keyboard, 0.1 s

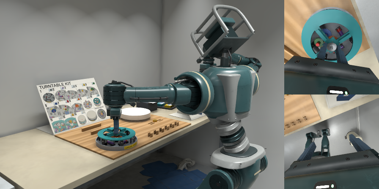R 399 268 1654, 0 100 -1, 73 0 68, 110. L -126 454 1314, 0 100 0, 0 0 -100, 30. Base. Camera 531, 0 20 98, 100 -1 0

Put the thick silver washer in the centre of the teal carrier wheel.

L> f1 x30
